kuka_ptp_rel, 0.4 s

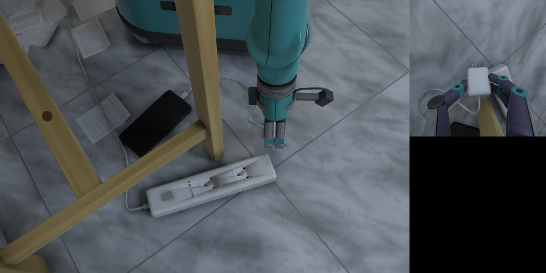R joints -25 78 93 -46 -1 67, 427 177 74, 14 9 -99, 99 8 15, 29, tips 0 -20 121, 10 23 123, -10 23 123. Torso joints 11. Camera 722 144 688, -39 -14 -91, -18 98 -7

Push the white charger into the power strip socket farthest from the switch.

PTP_REL {A1 -4.04, A2 0.76, A3 -9.54, A4 -1.00, A5 21.92, A6 -14.94}
GRIP(13.6)
